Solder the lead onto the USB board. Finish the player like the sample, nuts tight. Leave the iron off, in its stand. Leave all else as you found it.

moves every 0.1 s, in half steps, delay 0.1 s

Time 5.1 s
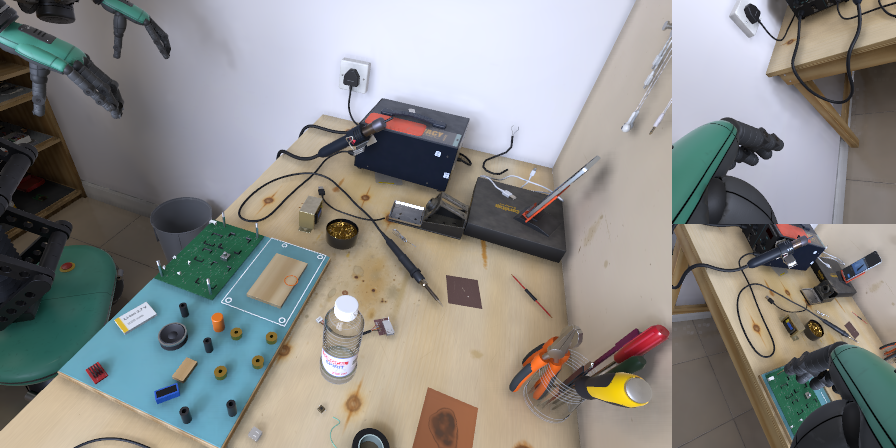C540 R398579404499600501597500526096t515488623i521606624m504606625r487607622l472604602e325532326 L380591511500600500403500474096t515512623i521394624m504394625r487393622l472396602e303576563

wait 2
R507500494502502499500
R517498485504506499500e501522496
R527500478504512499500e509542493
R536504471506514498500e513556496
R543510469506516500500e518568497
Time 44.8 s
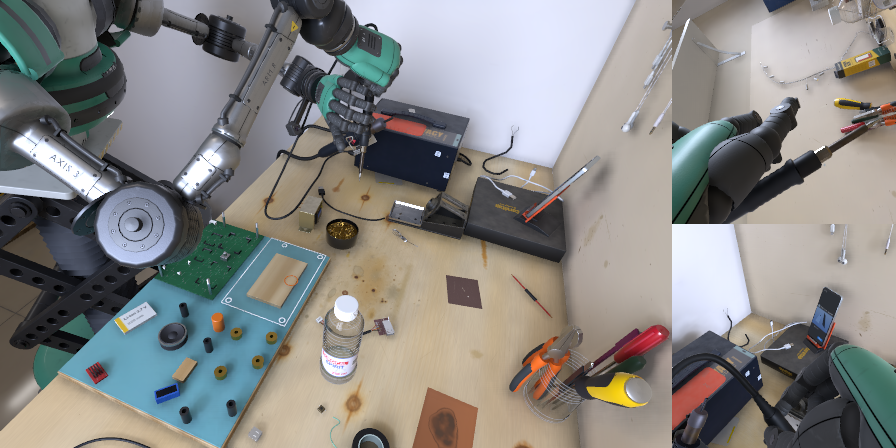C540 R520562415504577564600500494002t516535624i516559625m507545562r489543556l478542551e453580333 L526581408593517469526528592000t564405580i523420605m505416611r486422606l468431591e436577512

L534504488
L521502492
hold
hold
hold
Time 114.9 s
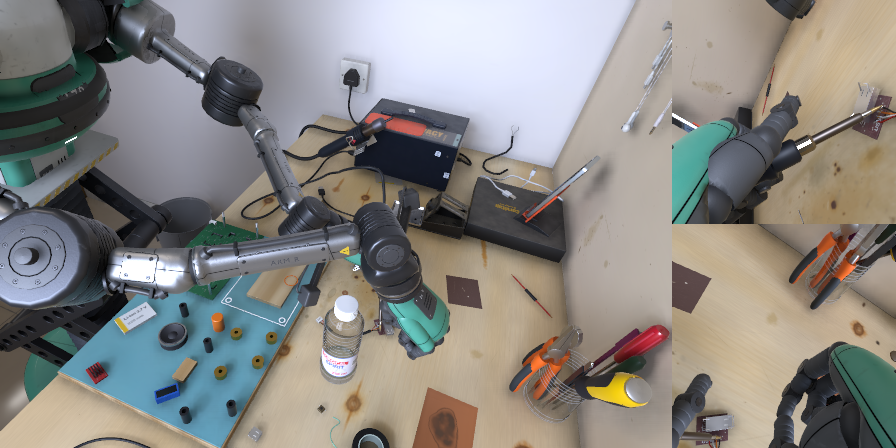C540 R534626335481595523592526470000t518540606i520551608m507544569r490541561l478540555e437577315 L533634369527584546404517523000t566405579i522454576m505457570r488460563l471456558e457577427

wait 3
L500498500
L500496500
hold
L498494501
L494490502
L491484505
L491488505
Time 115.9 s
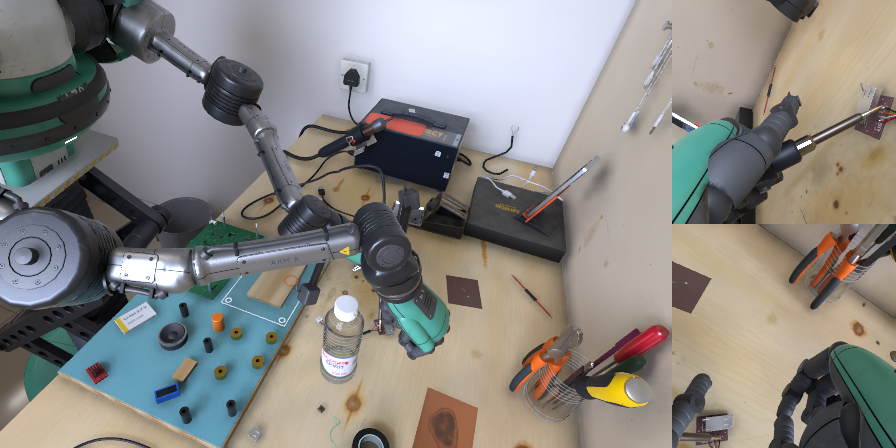C540 R534627334481595523592526470000t518540606i520551608m507544569r490541561l478540555e437577315 L532632369527584547404517523000t566405579i522454576m505457570r488460563l471456558e458577428

hold
hold
hold
hold
L505490519
L510484543
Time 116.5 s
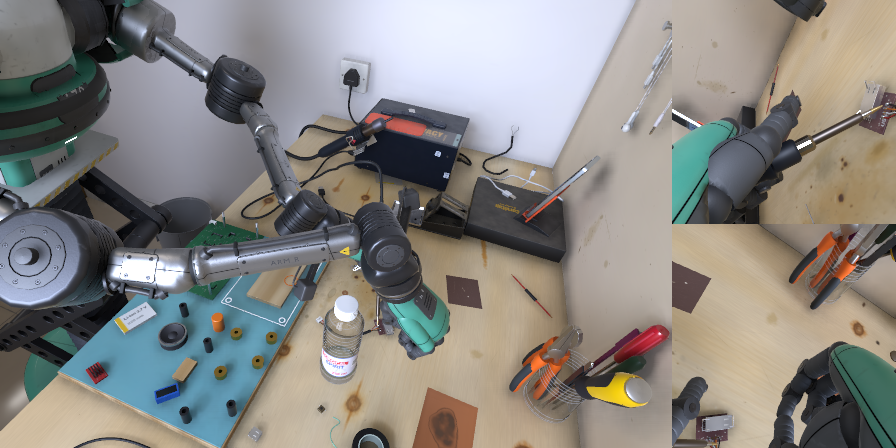C540 R534627334481595523592526470000t518540606i520551608m507544569r490541561l478540555e437577315 L531631370527584547404517523000t566405579i522454576m505457570r488460563l471456558e459577430

L518486574
L522494594e519498592
L525498605e515496598
L524500601e507496592
L518508580e500500568
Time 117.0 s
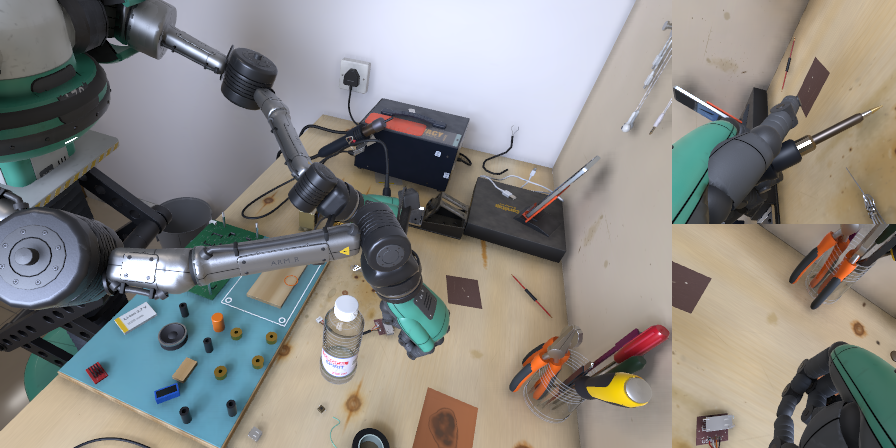C540 R534627335481595523592526470000t518540606i520551608m507544569r490541561l478540555e437577315 L536629390527584546404518523000t566405579i522454576m505457570r488460563l471456558e462577452

L512514557
L506512529
hold
hold
hold
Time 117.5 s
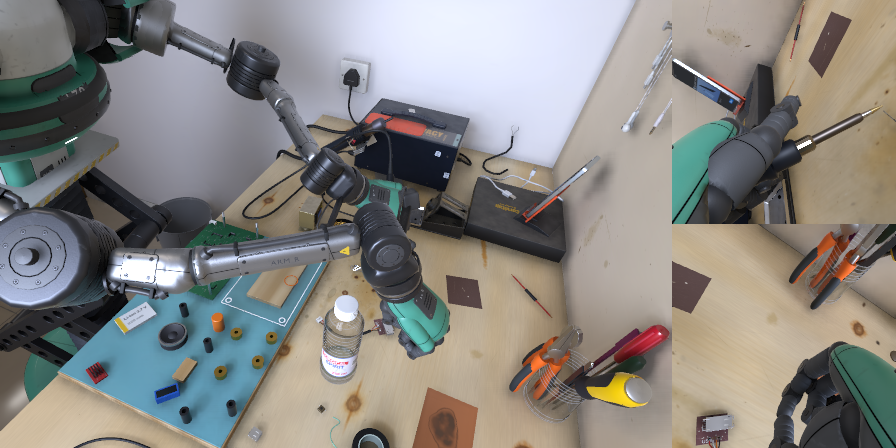C540 R534627334481595523592526470000t518540606i520551608m507544569r490541561l478540555e437578315 L538632400526584547404517523000t566405579i522454576m505457570r488460563l471456558e462577458

L498504501
L499508502
L499508502
hold
L498500501
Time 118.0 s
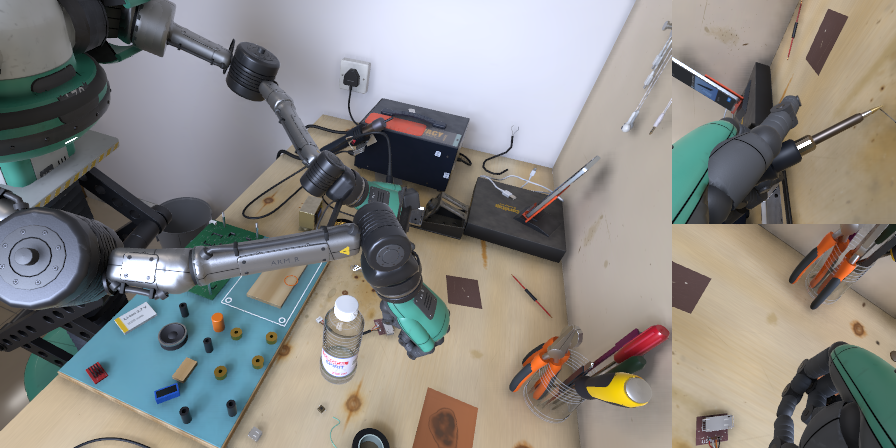C540 R534626335481595523592526470000t518540606i520551608m507544569r490541561l478540555e437578315 L538633401526584547404517523000t566405579i522454576m505457570r488460563l471456558e462578458

L498500501
hold
hold
hold
hold
L498500501
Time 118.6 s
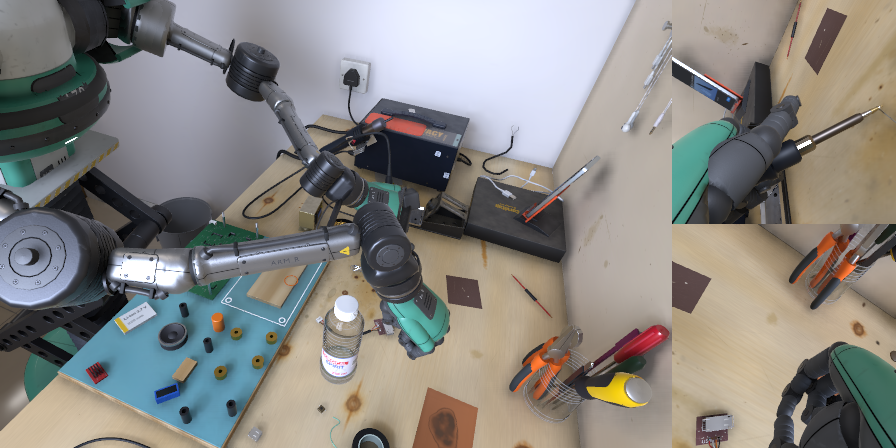C540 R534627335481595523592526470000t518540606i520551608m507544569r490541561l478540555e437578315 L538633401526584547404517523000t566405579i522454576m505457570r488460563l471456558e461578458

hold
L499500502
hold
hold
hold
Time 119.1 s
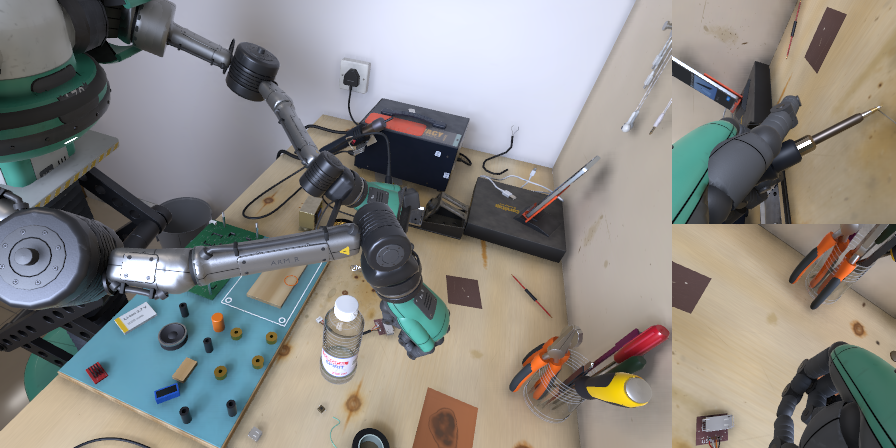C540 R534627335481595523592526470000t518540606i520551608m507544569r490541561l478540555e437578315 L538634401526584547404517523000t566405579i522454576m505457570r488460563l471456558e461578459

hold
hold
hold
L498500501
hold
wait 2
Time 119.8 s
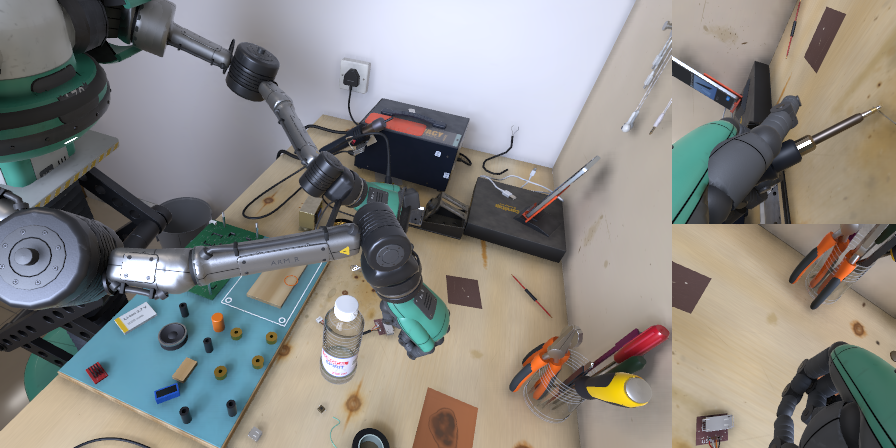C540 R534627335481595523592526470000t518540606i520551608m507544569r490541561l478540555e437578315 L538634401526584547404517523000t566405579i522454576m505457570r488460563l471456558e461578459

hold
L498496499
L497492497
L501488496
L505490495
L505494496
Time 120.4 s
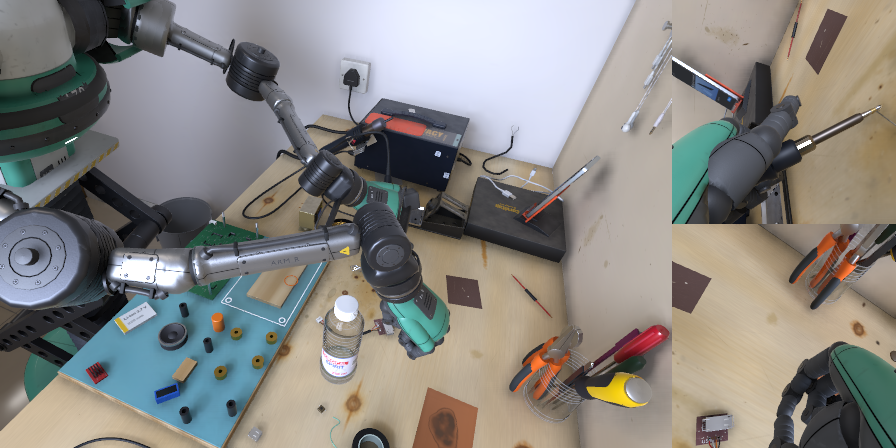C540 R534626335481595523592526470000t518540606i520551608m507544569r490541561l478540555e437578315 L538632401526584547404517523000t566405579i522454576m505457570r488460563l471456558e462578458

Ri500499499
Rt500501499
hold
L497496497
L495490481
L489484460
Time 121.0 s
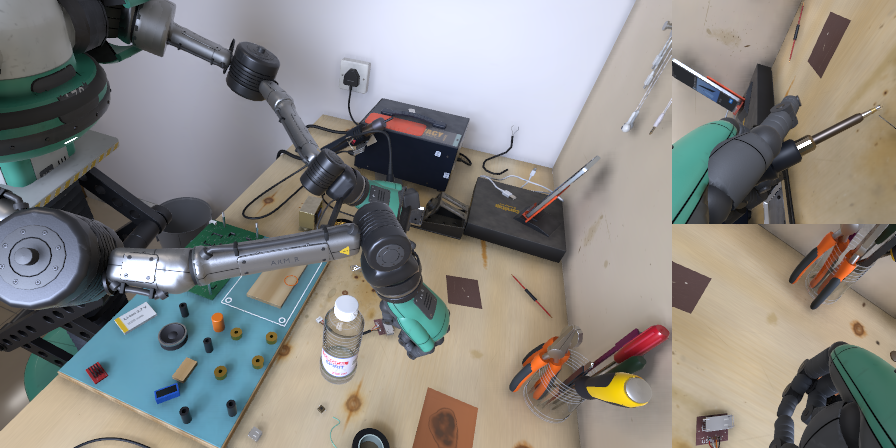C540 R534626335481595523592526470000t517539606i520551607m507544569r490541561l478540555e437578315 L538631399526584547404517523000t566405579i522454576m505457570r488460563l471456558e462577457

Rt500502499i500498499 L483488432
L479494410
L476498399e493496407
L475500401e488492406
L480506420
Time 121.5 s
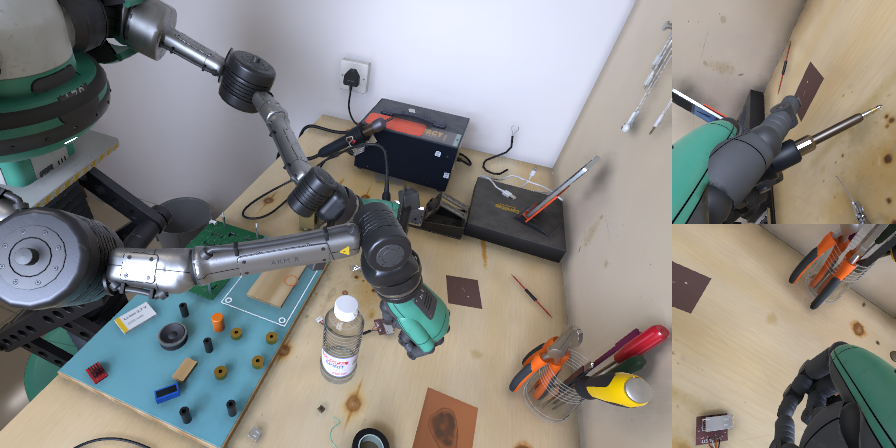C540 R534627334481595523592526470000t517540606i519551607m507544569r490541561l478540555e437577315 L533630378526584547404517523000t566405579i522454576m505457570r488460563l471456558e461577438

L485514446
L493512473
hold
hold
hold
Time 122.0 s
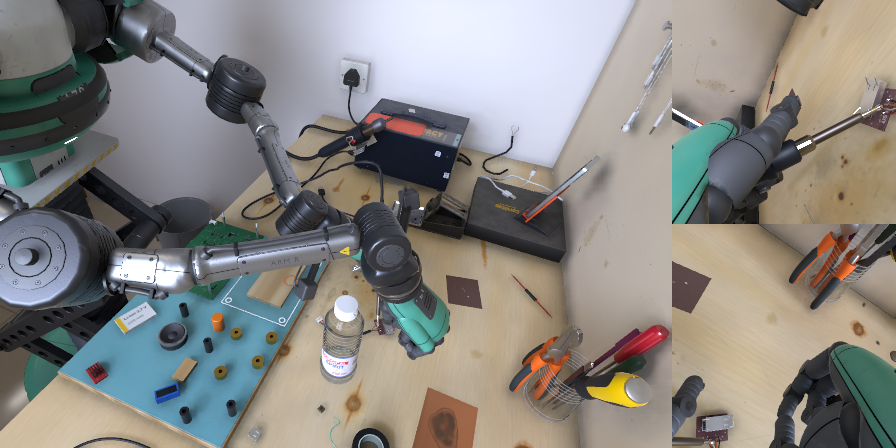C540 R534627335481595523592526470000t517540606i519551607m507544569r490541561l478540555e437577315 L531632370526584547404517523000t566405579i522454576m505457570r488460563l471456558e458577430

hold
hold
L502504501
L504508501
L502508501
hold
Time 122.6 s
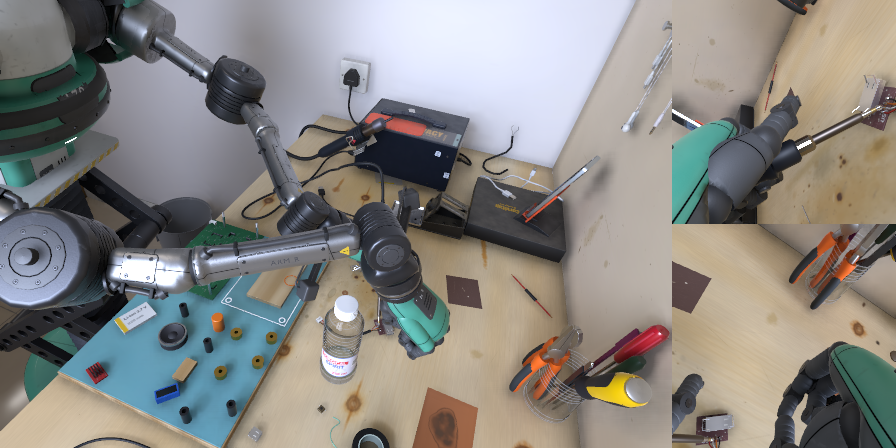C540 R534627335481595523592526470000t517540606i519551607m507544569r490541561l478540555e437578315 L532633370526584547404517523000t566405579i522454576m505457570r488460563l471456558e458578429

hold
hold
hold
L500500500
hold
L500502500
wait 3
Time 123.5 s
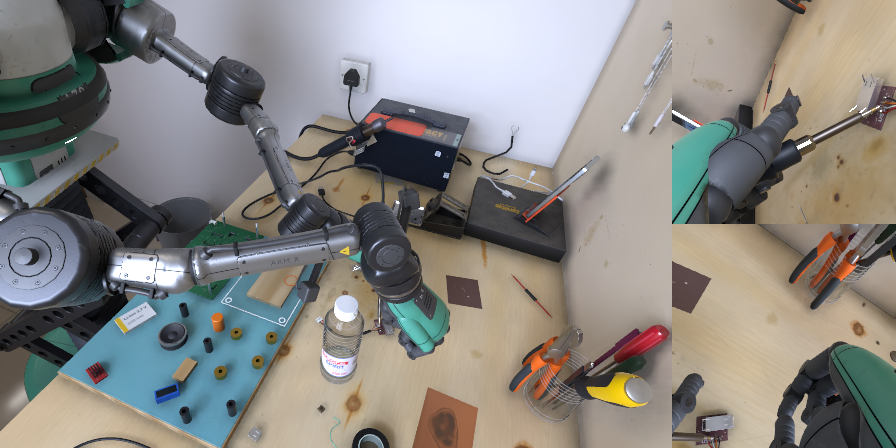C540 R534626334481595523592526470000t517540606i519551607m507544569r490541561l478540555e437577315 L532634371527584546404517523000t566405579i522454576m505457570r488460563l471456558e458578429

hold
hold
hold
hold
hold
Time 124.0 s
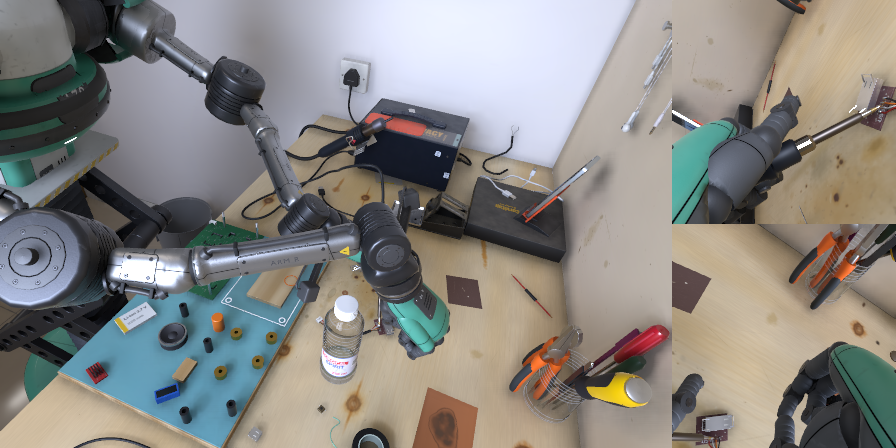C540 R534627335481595523592526470000t517540606i519551607m507544569r490541561l478540555e437578315 L532634371527585546404517523000t566405579i522454576m505457570r488460563l471456558e458578429

hold
hold
hold
hold
hold
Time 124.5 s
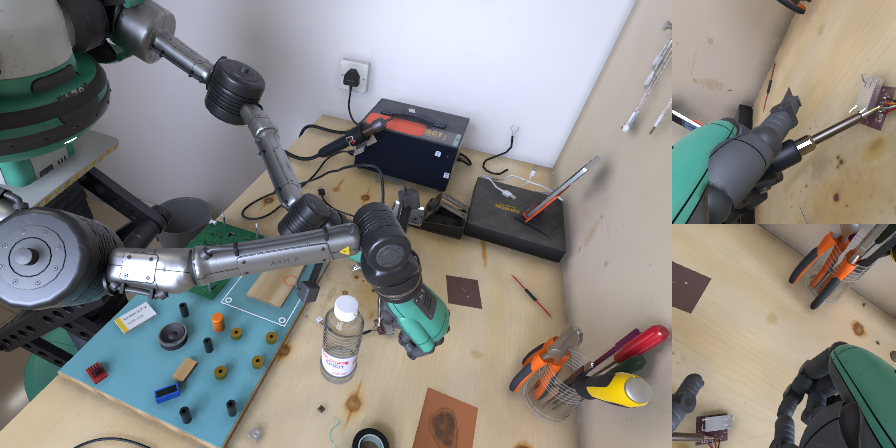C540 R534626335481595523592526470000t517540606i519551607m507544569r490541561l478540555e437578315 L532634371527585546404517523000t566405579i522454576m505457570r488460563l471456558e458578429

hold
hold
hold
hold
hold
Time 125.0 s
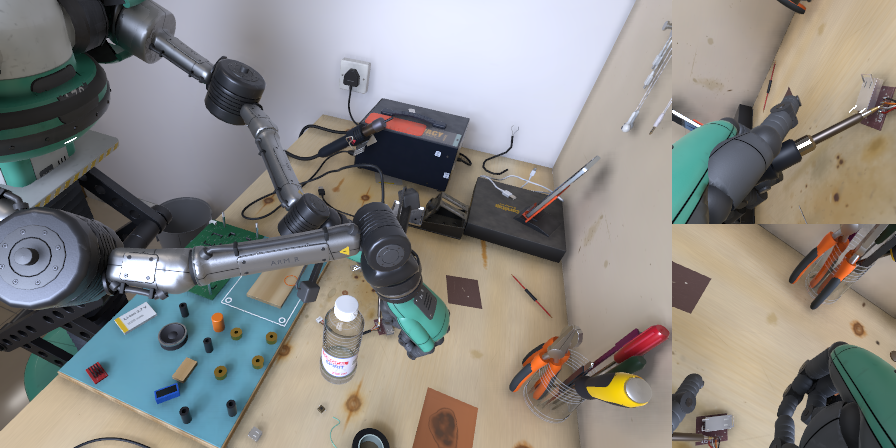C540 R534626335481595523592526470000t517540606i519551607m507544569r490541561l478540555e437578315 L532634371527585546404517523000t566405579i522454576m505457570r488460563l471456558e458578429

hold
hold
hold
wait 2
L498498501
L498496501
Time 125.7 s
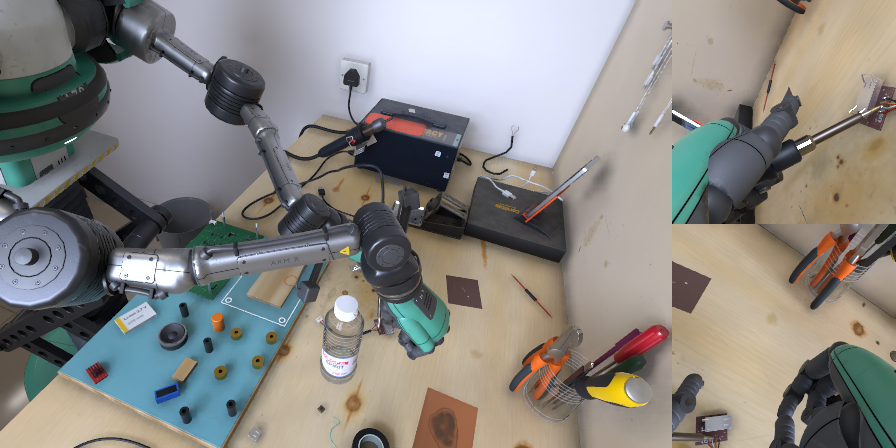C540 R534627335481595523592526470000t517540606i519551607m507544569r490541561l478540555e437578315 L532634371527585546404517523000t566405579i522454576m505457570r488460563l471456558e458578429

L500494500
L500494500
L495490497
L493488496
L493490498
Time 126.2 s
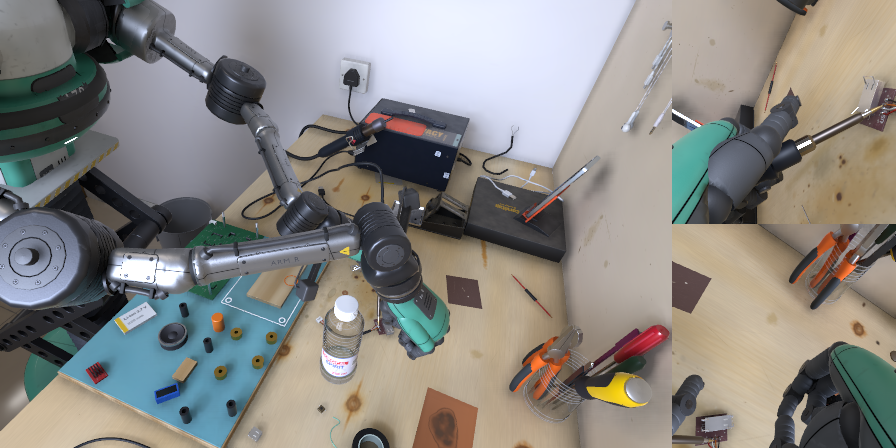C540 R534627335481595523592526470000t517540606i519551607m507544569r490541561l478540555e437577315 L531632370527584546404517523000t566405579i522454576m505457570r488460563l471456558e458577429

hold
hold
hold
L506490521
L510484545
L518486574
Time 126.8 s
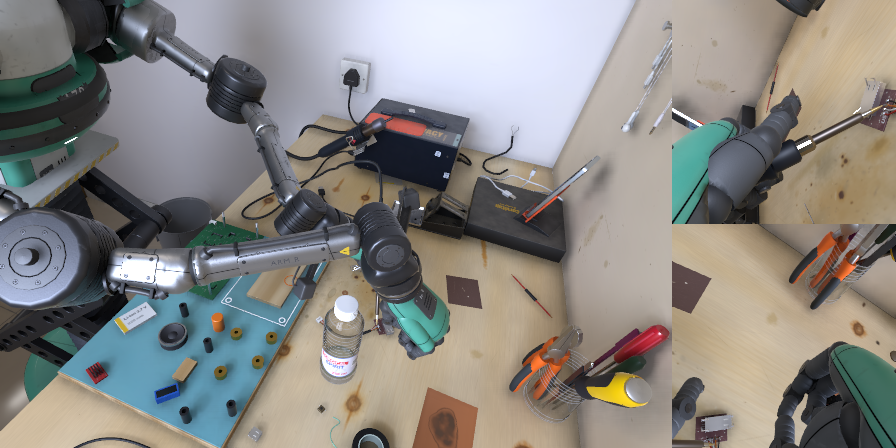C540 R534627334481595523592526470000t517540606i519551607m507544569r490541561l478540555e437577315 L532631373527584547404517523000t566405579i522454576m505457570r488460563l471456558e460577434

L522494594e518498588
L525498605e514494596
L524498601e507494592
L519506582e500500568
L514514558e496502545
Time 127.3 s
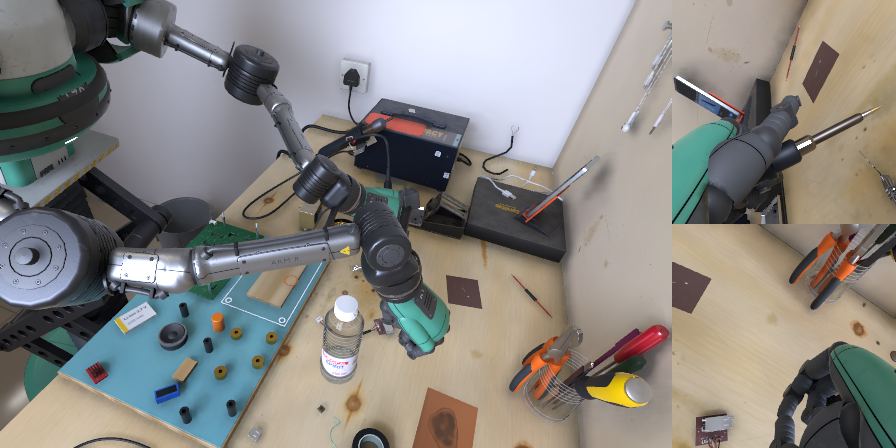C540 R534627335481595523592526470000t517540606i519551607m507544569r490541561l478540555e437578315 L537630396527584546404517523000t566405579i522454576m505457570r488460563l471456558e462577456

L508512529
L503504510
hold
hold
L498504501
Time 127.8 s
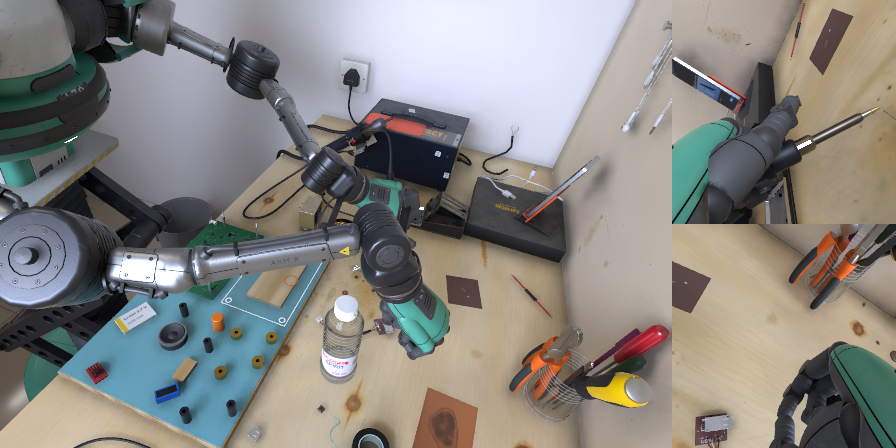C540 R534627334481595523592526470000t517540606i519551607m507544569r490541561l478540555e437577315 L539632401526584547404517523000t566405579i522454576m505457570r488460563l471456558e462577459

L498508501
L498508501
L498504501
hold
hold
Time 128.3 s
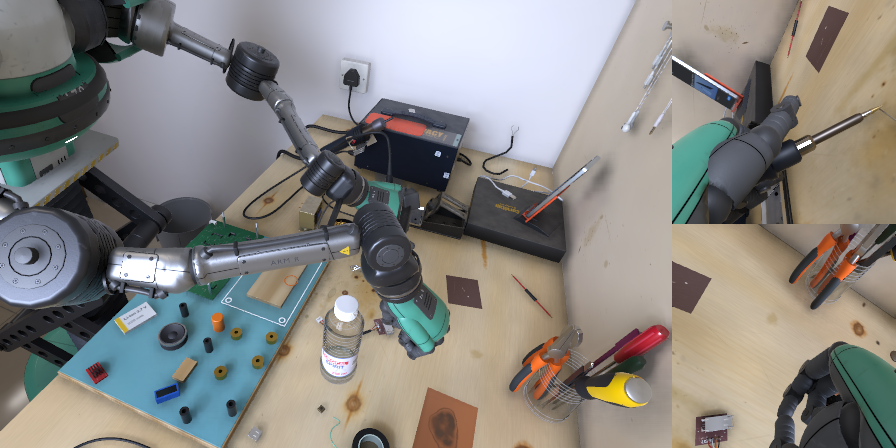C540 R534627335481595523592526470000t517540606i519551607m507544569r490541561l478540555e437577315 L538633402526584547404517523000t566405579i522454576m505457570r488460563l471456558e461578459

hold
hold
L499500502
hold
hold
hold
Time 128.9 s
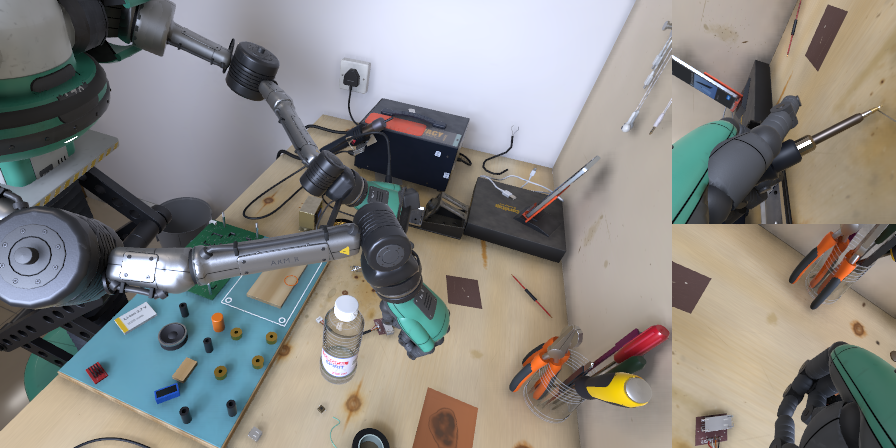C540 R534627335481595523592526470000t517540606i519551607m507544569r490541561l478540555e437577315 L538634402526584547404517523000t566405579i522454576m505457570r488460563l471456558e461578459

hold
hold
hold
hold
hold
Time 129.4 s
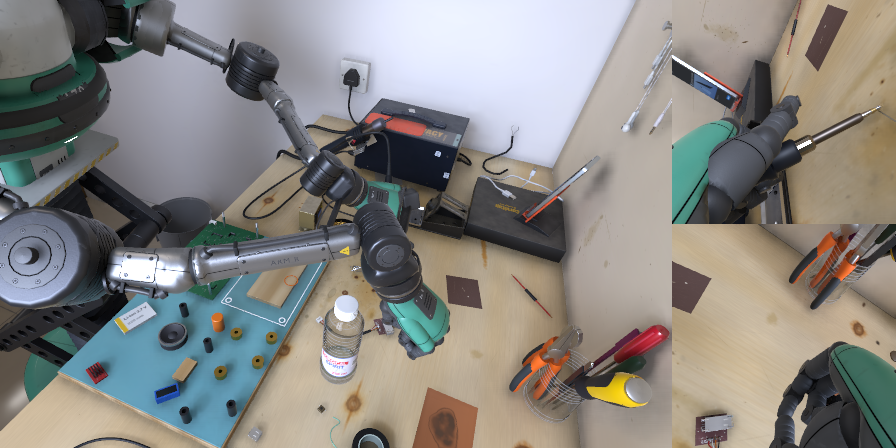C540 R534627335481595523592526470000t517540606i519551607m507544569r490541561l478540555e437577315 L538634402526584547404517523000t566405579i522454576m505457570r488460563l471456558e461578459

L498500501
hold
hold
hold
hold
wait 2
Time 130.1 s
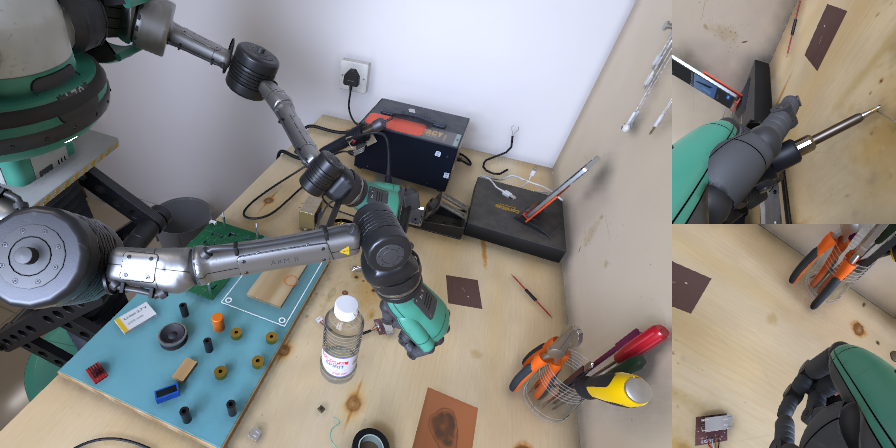C540 R534627335481595523592526470000t517540606i519551607m507544569r490541561l478540555e437577315 L538634402526584547404517523000t566405579i522454576m505457570r488460563l471456558e461578459

L498496499
L497492497
L501490496
L505490496
hold
L502496499
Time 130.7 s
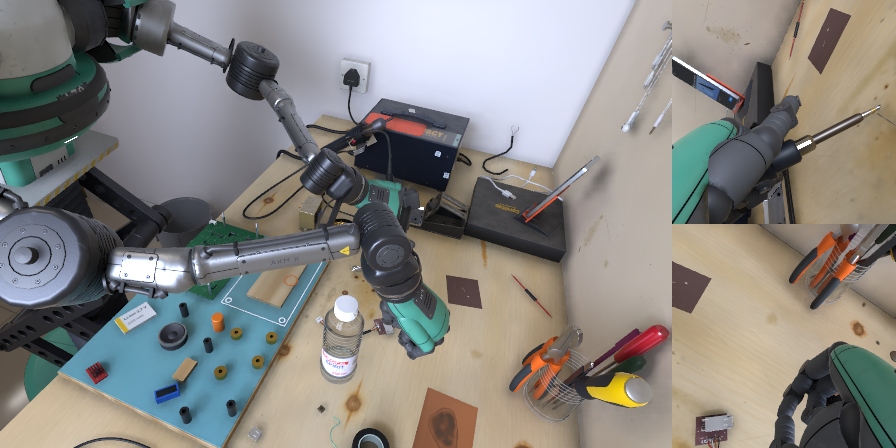C540 R534626335481595523592526470000t517540606i519551607m507544569r490541561l478540555e437577315 L539632401526584547404517523000t566405579i522454576m505457570r488460563l471456558e462577459

hold
hold
L495492481
L488486456
L482486426
L478494406
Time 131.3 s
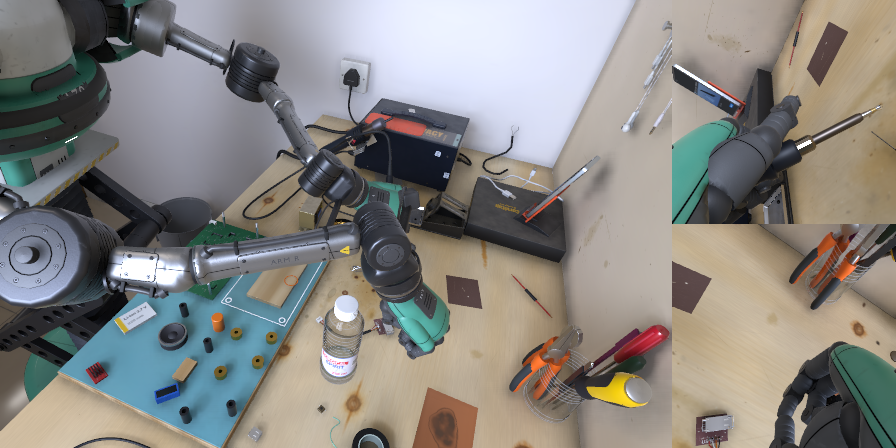C540 R534626335481595523592526470000t517540606i519551607m507544569r490541561l478540555e437577315 L537630394526585547404517523000t566405579i522454576m505457570r488460563l471456558e462577452

L477498394e494496404
L477500396e487494402
L481506418e483496417
L484512444
L492510471
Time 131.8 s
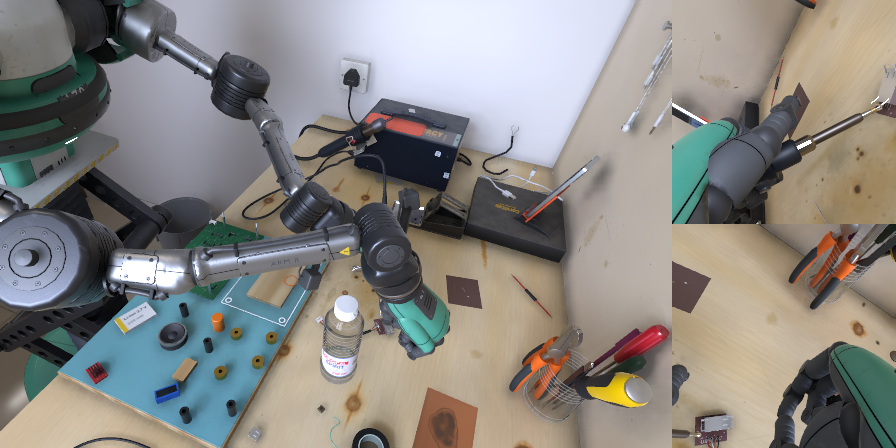C540 R534626334481595523592526470000t517540606i519551607m507544569r490541561l478540555e437578315 L532631371526584547404517523000t566405579i522454576m505457570r488460563l471456558e459577431

L497504490
L500500500
hold
hold
L502504499
L504508499
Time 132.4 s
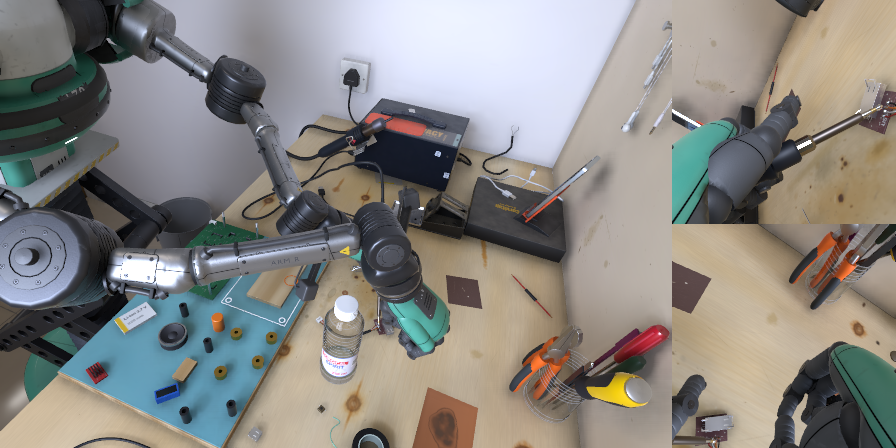C540 R534627335481595523592526470000t517540606i519551607m507544569r490541561l478540555e437578315 L532632370527584547404517523000t566405579i522454576m505457570r488460563l471456558e458577429

hold
L500502500
hold
hold
hold
hold
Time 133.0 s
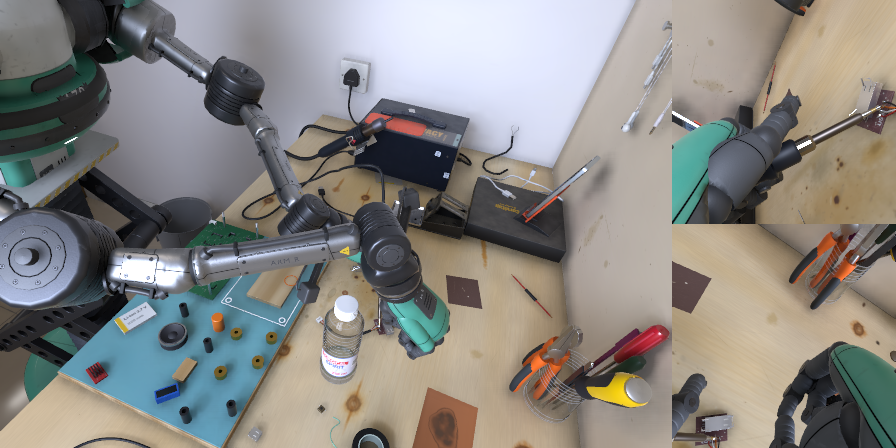C540 R534627335481595523592526470000t517540606i519551607m507544569r490541561l478540555e437578315 L532634370527584547404517523000t566405579i522454576m505457570r488460563l471456558e458578428

hold
L500500500
hold
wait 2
L498500501
hold
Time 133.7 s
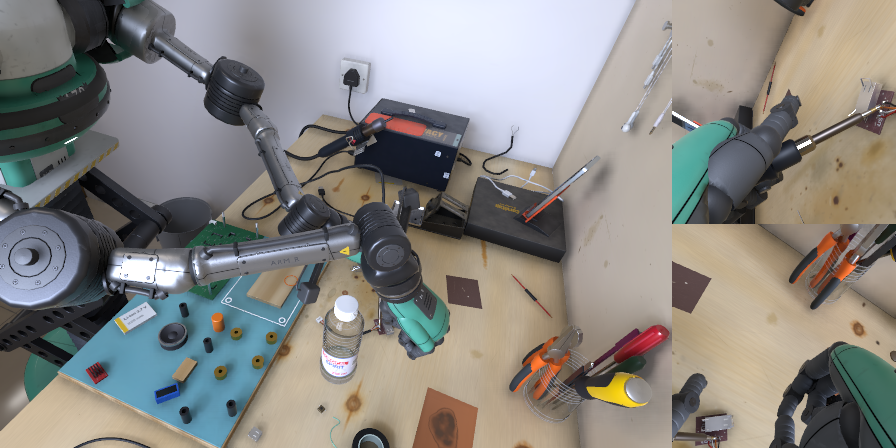C540 R534627334481595523592526470000t517540606i519551607m507544569r490541561l478540555e437578315 L532634370527584546404517523000t566405579i522454576m505457570r488460563l471456558e458578428

Ri500499499
L500500500
hold
hold
hold
